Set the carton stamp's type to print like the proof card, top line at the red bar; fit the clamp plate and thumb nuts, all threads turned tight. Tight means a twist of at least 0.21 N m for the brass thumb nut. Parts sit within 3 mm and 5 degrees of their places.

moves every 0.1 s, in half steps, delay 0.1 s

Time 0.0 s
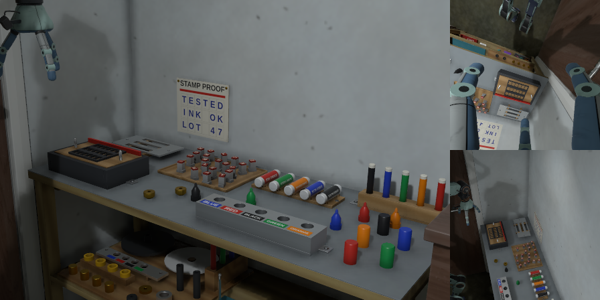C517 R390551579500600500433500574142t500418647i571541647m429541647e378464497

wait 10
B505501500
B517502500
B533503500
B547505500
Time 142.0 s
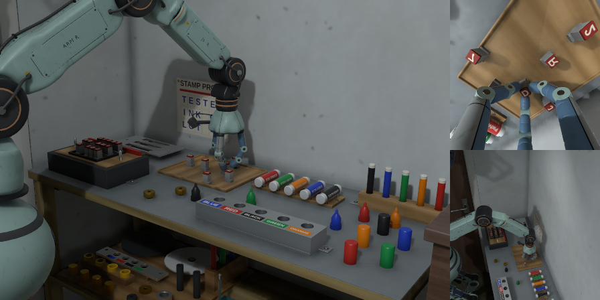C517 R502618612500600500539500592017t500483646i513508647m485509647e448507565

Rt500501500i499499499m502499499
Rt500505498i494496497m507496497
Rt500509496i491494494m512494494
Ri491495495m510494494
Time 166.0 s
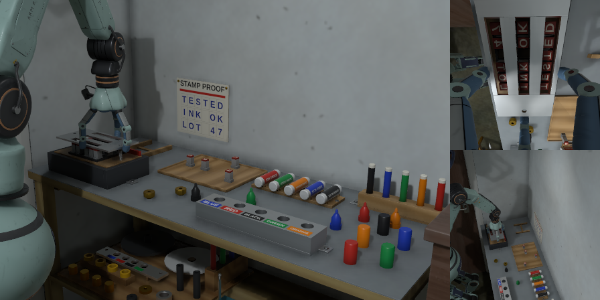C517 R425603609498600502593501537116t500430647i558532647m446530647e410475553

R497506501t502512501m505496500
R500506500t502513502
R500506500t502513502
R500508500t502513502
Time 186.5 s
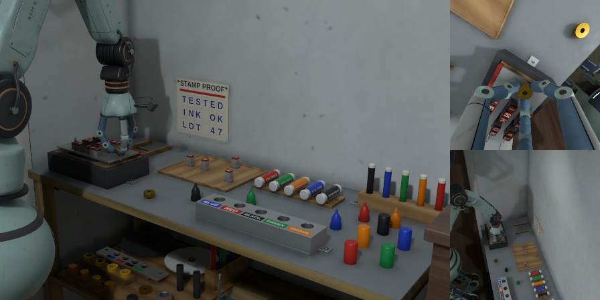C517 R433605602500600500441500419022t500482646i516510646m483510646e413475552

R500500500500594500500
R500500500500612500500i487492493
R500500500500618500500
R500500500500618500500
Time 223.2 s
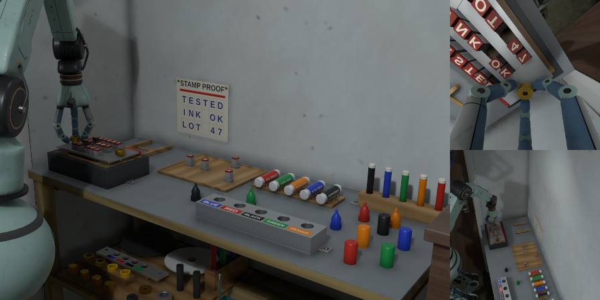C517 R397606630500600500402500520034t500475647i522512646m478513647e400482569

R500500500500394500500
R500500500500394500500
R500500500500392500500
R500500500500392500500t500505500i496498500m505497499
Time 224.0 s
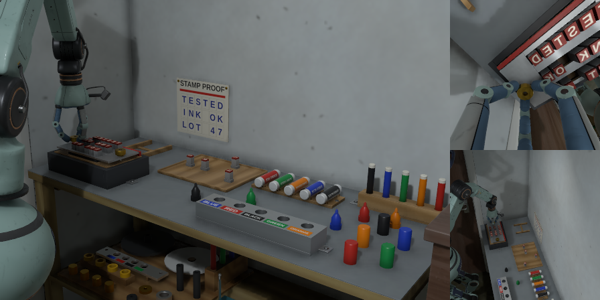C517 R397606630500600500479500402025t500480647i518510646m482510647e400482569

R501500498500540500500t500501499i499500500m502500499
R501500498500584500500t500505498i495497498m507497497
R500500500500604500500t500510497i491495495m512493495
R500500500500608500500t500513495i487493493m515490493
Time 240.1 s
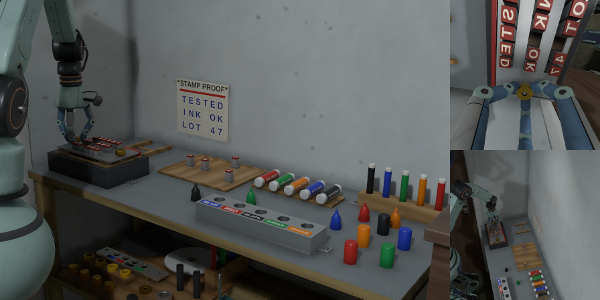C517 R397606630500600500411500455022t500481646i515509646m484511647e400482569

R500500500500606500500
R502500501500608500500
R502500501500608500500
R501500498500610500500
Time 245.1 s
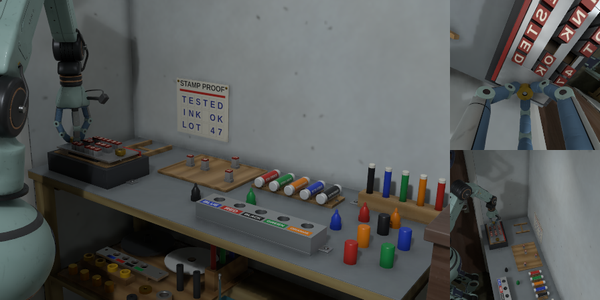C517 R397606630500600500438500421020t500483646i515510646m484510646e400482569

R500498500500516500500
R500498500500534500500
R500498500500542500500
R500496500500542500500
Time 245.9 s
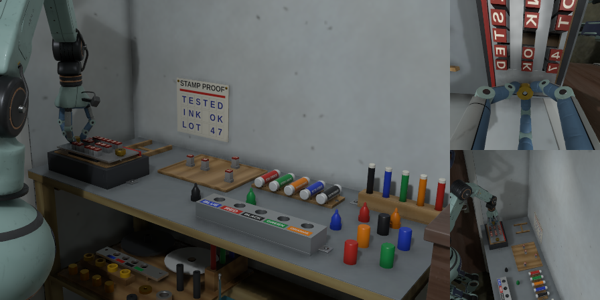C517 R397606630500600500409500459020t500483646i516509646m485510646e400482569

R500498500500542500500
R500498500500542500500
R500496500500542500500m529477475
R500496500500542500500
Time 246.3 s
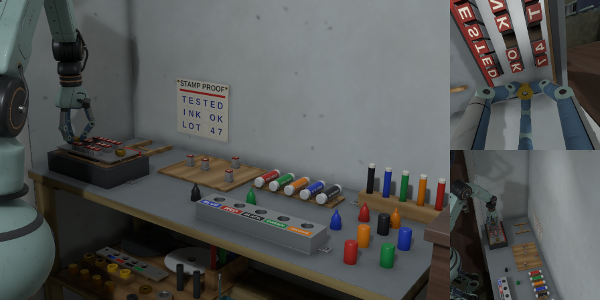C517 R397606630500600500400500490020t500483646i516509646m486510646e400482569

R500498500500542500500
R500498500500542500500
R500498500500542500500
R501496498500542500500
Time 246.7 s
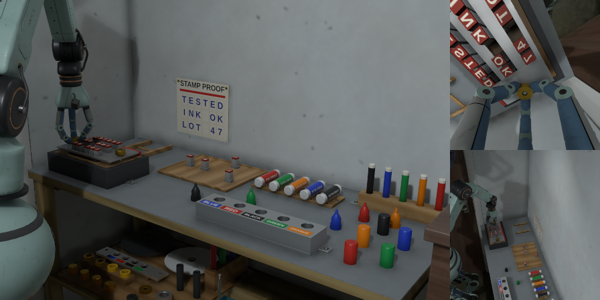C517 R397606630500600500402500522020t500482646i516509646m485510646e400482569

R501496498500542500500
R500498500500542500500
R500498500500542500500
R500498500500542500500
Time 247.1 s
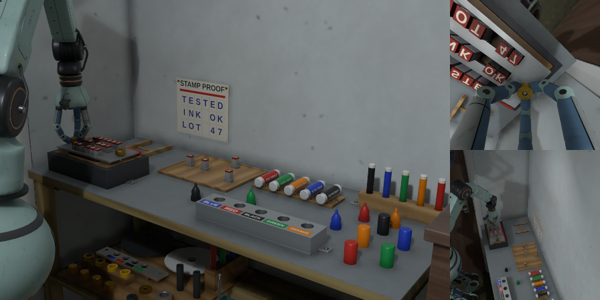C517 R397606630501600500414501551020t500482646i516509646m485510646e400482569

R501496498500542500500
R501498498500542500500i469482476m528476475
R499498497500542500500
R500498500500544500500
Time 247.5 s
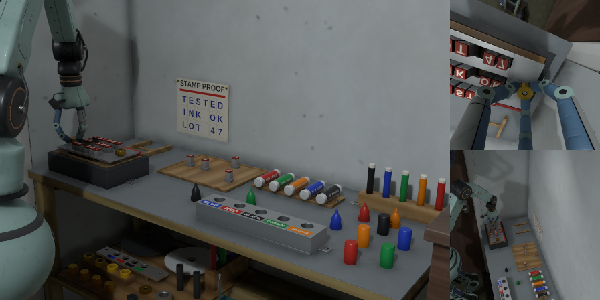C517 R397606630500600500435501576020t500483646i516509646m485510646e400482569

R500496500502544501500
R500496500502542501500
R501498498500542500500
R500498500500542500500
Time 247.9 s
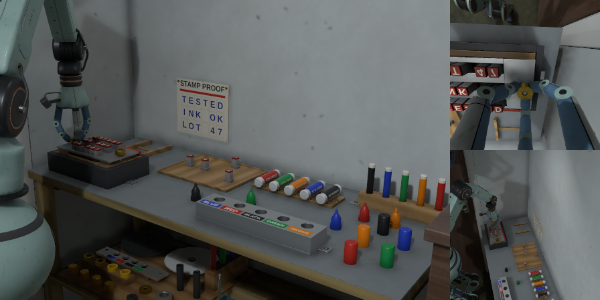C517 R397606630500600500462500593020t500482646i516509646m485510646e400482569

R500498500500542500500
R500496500500542500500
R500496500500542500500
R498498499500540500500
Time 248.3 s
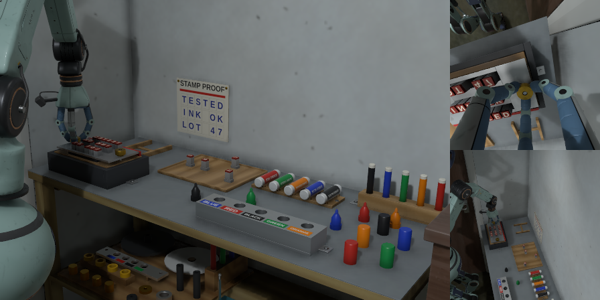C517 R397606630500600500493500600020t500482646i516508646m486510646e400482569

R499498497500526500500i468483476m527474475
hold
hold
Rt500521488i474487483m523481482
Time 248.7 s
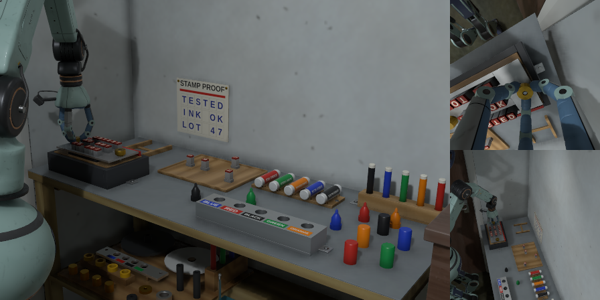C517 R397606630500600500508500600020t500482646i517508646m486511646e400482569

Rt500508497i490495496m508492496
Rt500499500i501500500m499500500
Rt500497500i502501500m497501500
R500498500t500495499i503502499m496502499
Rt500493500i505504500m493501500
Rt500495500
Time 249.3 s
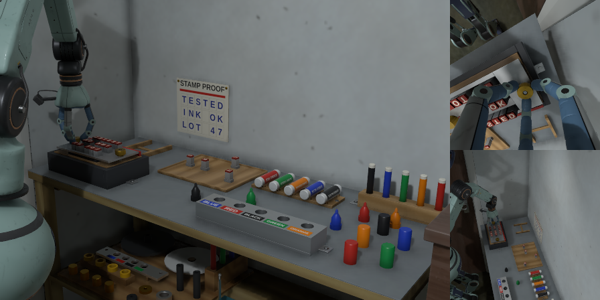C517 R397606630500600500508500600028t500478646i520510646m483513646e400482569

Ri502502500
Ri500501500m498500500
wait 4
R500502500
hold
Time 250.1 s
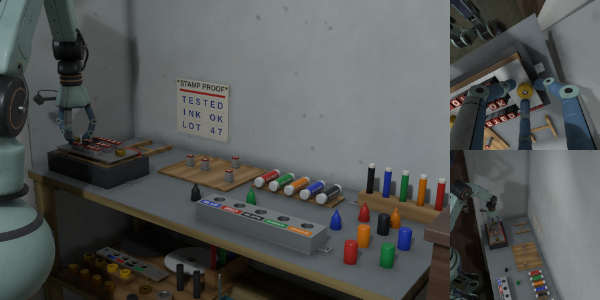C517 R397606630500600500508500600036t500474646i523513646m477513646e400482569

hold
hold
R500500500500476500500
R500498500500434500500
R500498500500404500500
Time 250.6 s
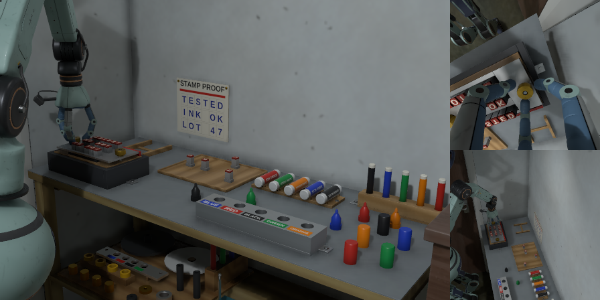C517 R397606630500600500501500600036t500474646i523513646m477513646e400482569

R500500500500394500500
R500500500500390500500
R500500500500392500500
R500500500500392500500
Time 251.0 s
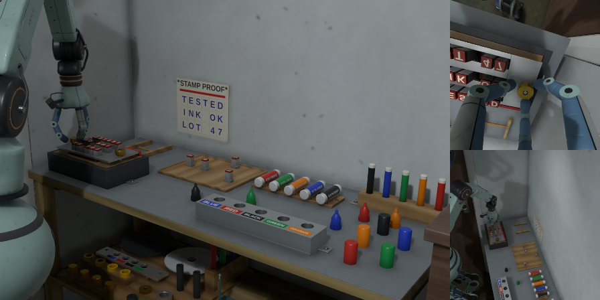C517 R397606630500600500431500573036t500474646i523513646m477513646e400482569

R500500500500392500500
R500500500500390500500
R500500500500390500500
R500500500500390500500
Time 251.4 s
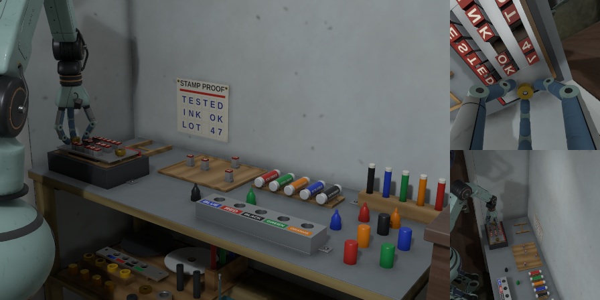C517 R397606630500600500400500500036t500474646i523513646m477513646e400482569

R500500500500392500500
R500500500500392500500
R500500500500392500500
R500500500500416500500
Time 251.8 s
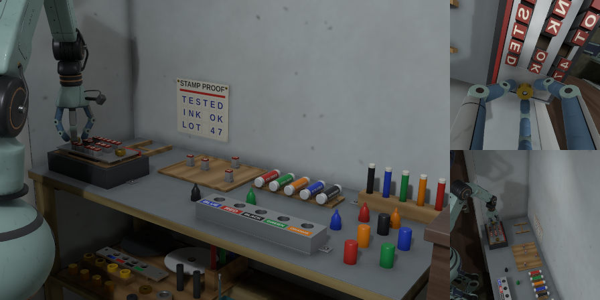C517 R397606630500600500432500427036t500474646i523513646m477513646e400482569

R500500500500460500500
hold
R502500501500498500500i502498501
hold
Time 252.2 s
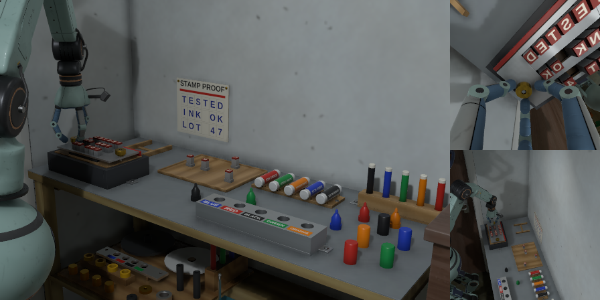C517 R397606630500600500464500407036t500474646i521515646m477513646e400482569

Ri502497501
Rt500502499i499496499m503498499
R502502504t500506498i494494497m507496497
Rt500512495i486490493m515491493
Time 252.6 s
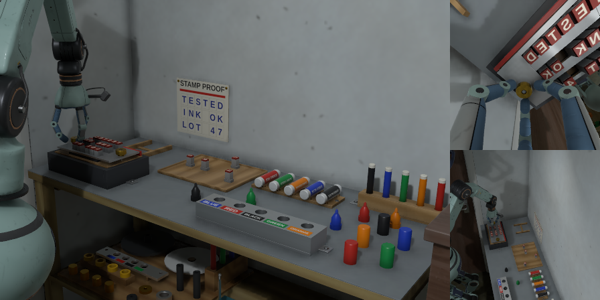C517 R397606630500600500465500406033t500475646i520513646m479513646e400482569

Rt500520491i477486486m524486486
Rt500520490i476486484m524486484
Rt500514493i481489488m519489489
Rt500514493i480489488
Rt500515493m520489489
Ri479489487m521489487
Rt500516492
Ri478488486m522488486
R500500500500510500500t500517491i477487485m523488485
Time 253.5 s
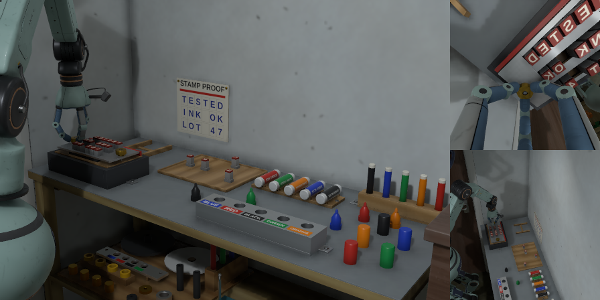C517 R397606630500600500465500406021t500481644i516509644m484509644e400482569

R500500500500528500500t500518491
R500500500500540500500t500518490i476487484m524487484
R500500500500542500500t500519490i474488483m523485484
R501500498500542500500
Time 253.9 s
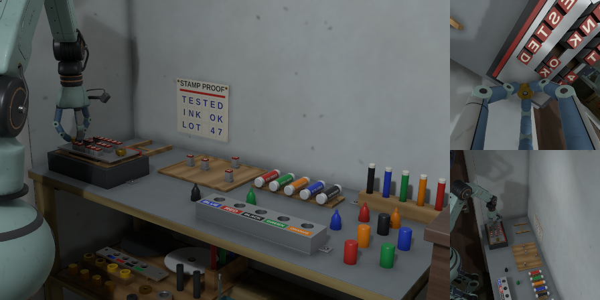C517 R397606630500600500445500416020t500482644i517506644m486511644e400482569

R500500500500542500500t500513494i478495489m516486489
R500500500500542500500t500515492i475495486m518483486
R500500500500542500500t500518490i471495483m520479483
R500500500500544500500t500520488i468494480m522477480
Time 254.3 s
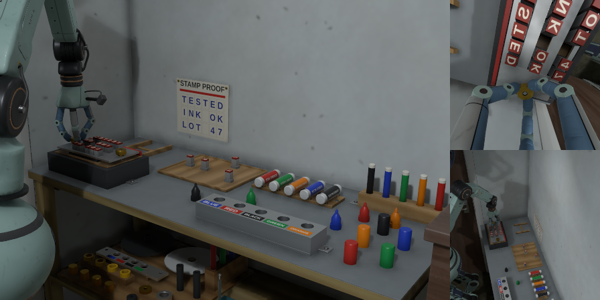C517 R397606630500600500423500437020t500482644i518503643m488514643e400482569

R500498500500544500500i468495480m522476480
R500498500500536500500i468496481
R500500500500496500500i467498481m521474480
hold
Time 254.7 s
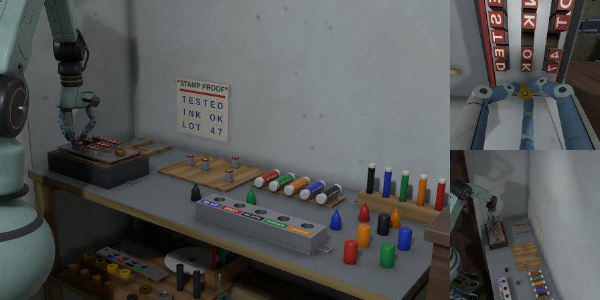C517 R397606630500600500409500459019t500483643i517503643m488514643e400482569

Ri467498480m520473480
hold
Rt501519489i467499480m521473479
R500500500500502500500
R500500500500510500500t501519489i467500480m521472479
R500500500500520500500
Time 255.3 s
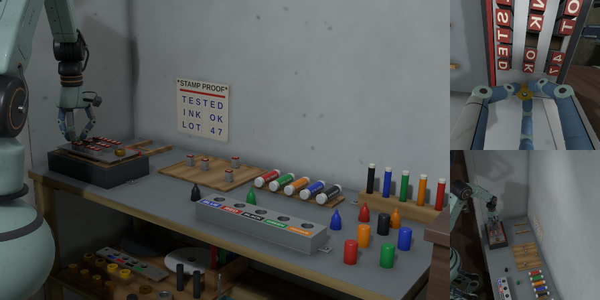C517 R397606630500600500412500453019t500483643i516504643m486513644e400482569

R500500500500516500500t501519489i467501481m520471479
R500500500500508500500
hold
Rt501519490i467502481m521470479
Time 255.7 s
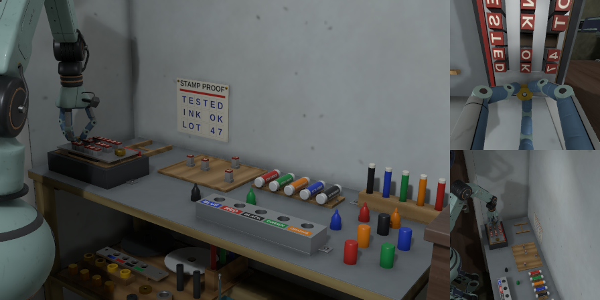C517 R397606630500600500408500460019t500483643i515505643m485513644e400482569

Rt501516491i471497483m522476481
Rt500507497i488498495m509488494
R501500503t500499500i501499500m501501500
Rt500498500i502500500m500502500
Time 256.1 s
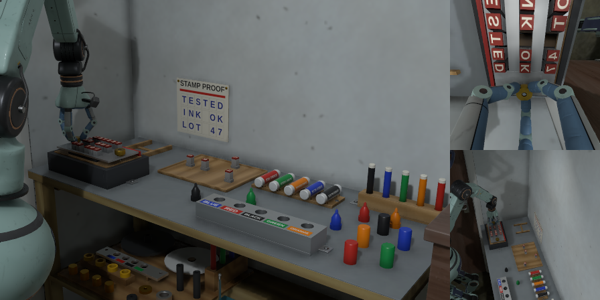C517 R397606630500600500408500460020t500482644i515506644m484512644e400482569

hold
hold
hold
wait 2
R500492500m501499499
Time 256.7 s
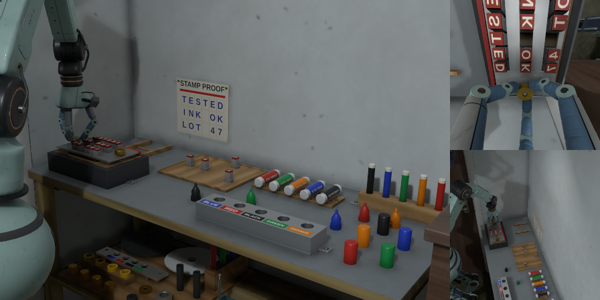C517 R397606630500600500408500461024t500480644i518506644m483514645e400482569

R500482500
R500474500
R503470499i500501500
R514478488t500497501i503504501m497499501
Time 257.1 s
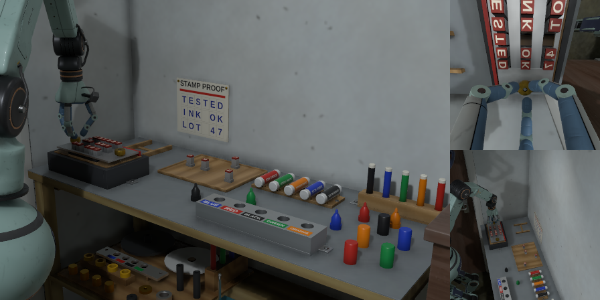C517 R397602630500600500408500461023t500480644i517506644m484513644e400481567

R531490474t500496502i504505502m495500502
R552498459t500495502i504505502
R568500448i503504502m496500502
R579500438t500498501
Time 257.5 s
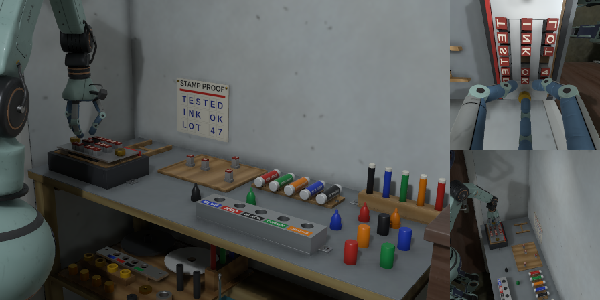C517 R406600623500600500408500461032t500476645i521511645m480513646e403478562

R587500431498500499500
R587500431t500499501
R580500436
R567500447
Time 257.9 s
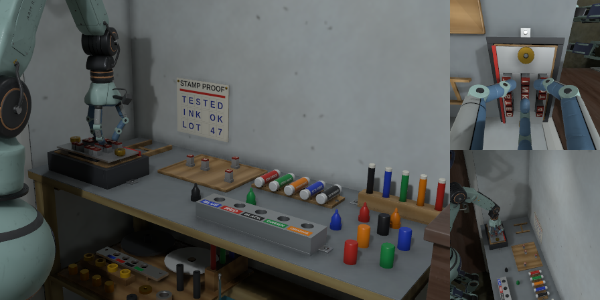C517 R424600609499600500408500461035t500474647i522513646m478513647e408474553

R549500461
R530500476
hold
R503500499
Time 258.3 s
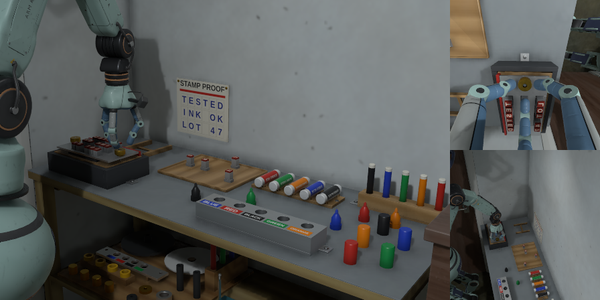C517 R433600602500600500408500461035t500474647i522513646m478513647e411473548

hold
hold
R497512501
R496524500
R497526501
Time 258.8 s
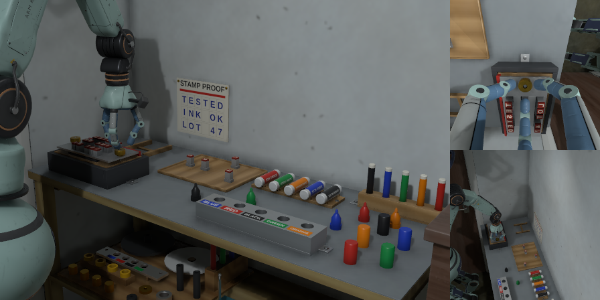C517 R433601602500600500408500461035t500474647i522513646m478513647e411473549

R500522500
R500516500
R500508500
hold
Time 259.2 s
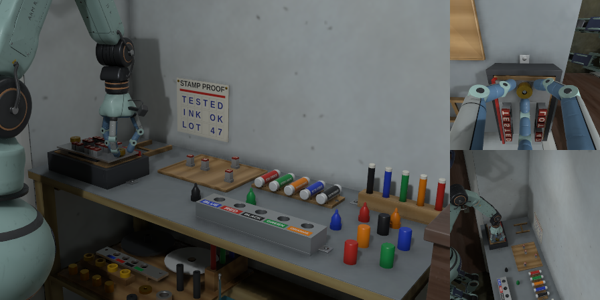C517 R433606602500600500408500461034t500474647i522513646m479512646e413475552

Rm497502501
hold
Rt500505500i496498500m503499501
hold
Rt500505500i496498500m503498500
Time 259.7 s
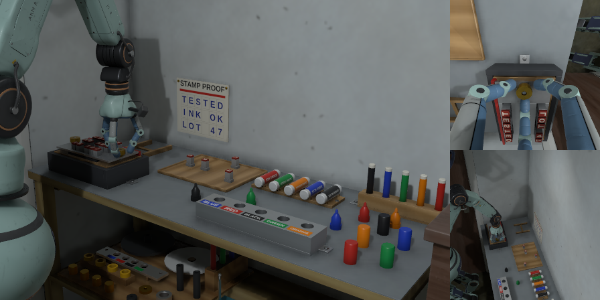C517 R433606602500600500408500461033t500475647i521512646m480511646e413475552

Rt500505500i496498500m501500500
Rt500501500i496498500
Ri496498500
Rt500502499i500499500m500499500
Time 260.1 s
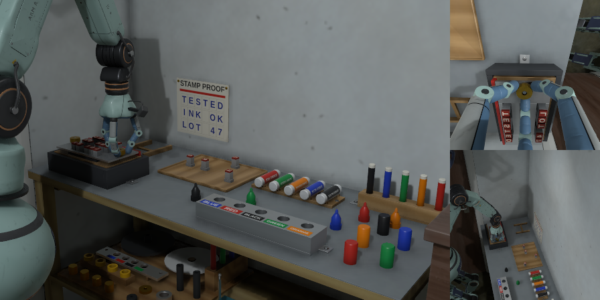C517 R433606602500600500408500461025t500479647i516510647m482511647e413475552

Rt500513494i488493493m514492493
Rt500523488i476486483m526485483
Rt500530482i468481474m533480474
Rt500528483m532480475
Rm531480476
Ri469482476
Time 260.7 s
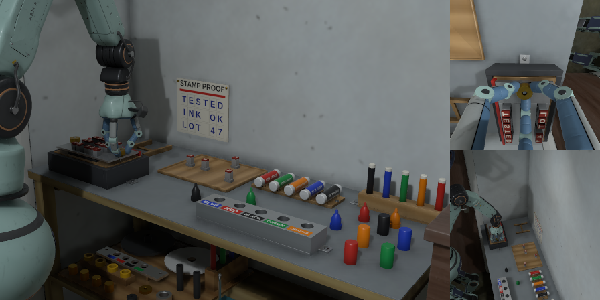C517 R433606602500600500408500461020t500482646i515509645m485511645e413475552

hold
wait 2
R500500500500510500500
R500500500500526500500
R500500500500538500500m529478476
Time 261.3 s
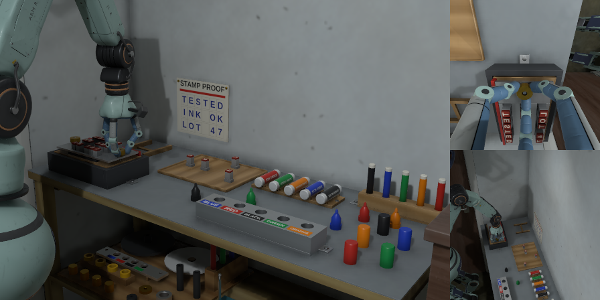C517 R433606602500600500407500464020t500482646i515509645m486511645e413475552

R498500499500542500500
R498500499498544499500
R500500500498544499500
R500500500500538500500
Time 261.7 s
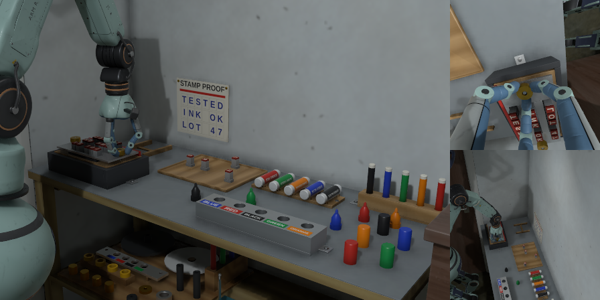C517 R433606602500600500400500492020t500482646i515508645m486511645e413475553

R498500499500524500500t500527484i468482475m528477477
R498500499500516500500
R500500500500514500500
R501500498500516500500
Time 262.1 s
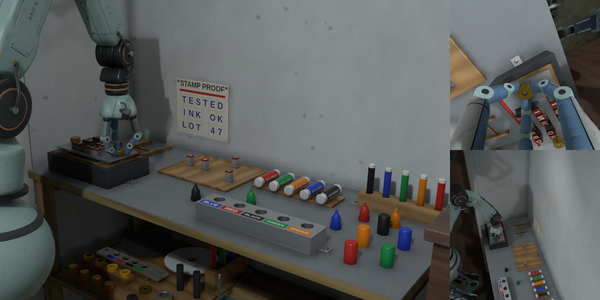C517 R433606602500600500401500513020t500482646i515508645m485511645e413475553

R501500498500516500500
R498500499500514500500
R498500499500514500500
R501500498500516500500i467484475
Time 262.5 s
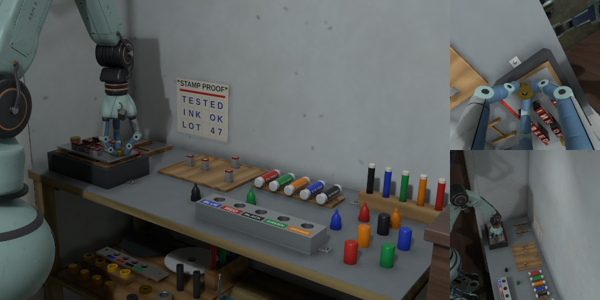C517 R433606602500600500403500523020t500482646i515508645m485510645e413475553

R501500498500516500500
R498500499500514500500
R498500499500514500500m528477476
R500500500500514500500
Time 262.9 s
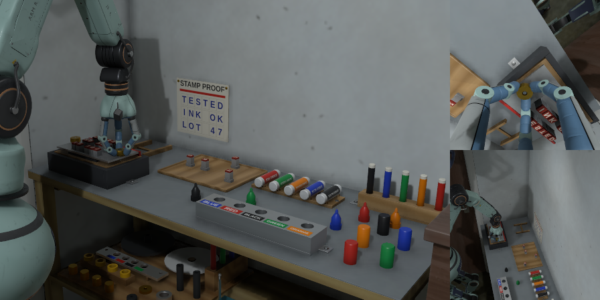C517 R433606602501600500406501534020t500482646i515508645m485510645e413475553

R500500500499516502500
R501500498500516500500
R499500497500514500500
R498498499500514500500
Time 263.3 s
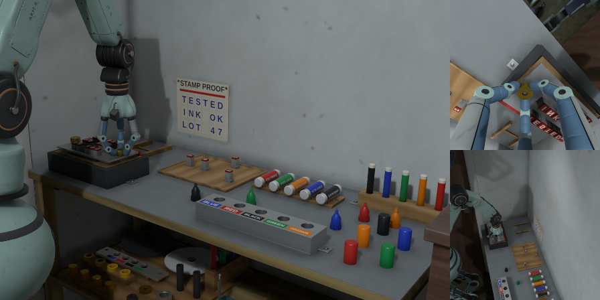C517 R433606602500600500410500544020t500482646i515508645m484508645e413475553

R500498500500516500500i468482475m531483477
R500500500500522500500
R498500499500532500500m532485477
R498498499500534500500
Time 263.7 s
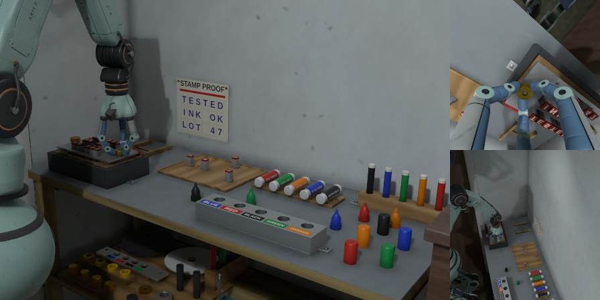C517 R433606602500600500416500554019t500482646i515509645m483505645e413475553

R498498499500526500500
R498500499500518500500m532485478
R498500499500516500500
R498498499500516500500
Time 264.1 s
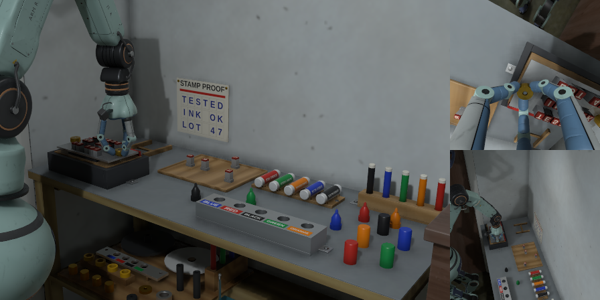C517 R433606602500600500428500570019t500482646i515508645m483506645e413475553

R498498499500514500500m531486477
R498500499500520500500
R498500499500534500500
R497500498500542500500
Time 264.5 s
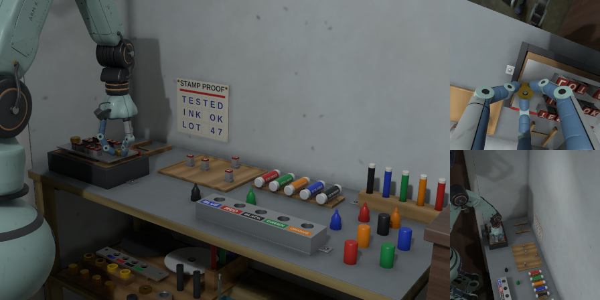C517 R433606602500600500437500578019t500482646i517507646m485508645e413475553

R497500498500544500500
R497498501500544500500i464486474m529482478
R499498502500542500500i465488474m530479477
R499500502500542500500
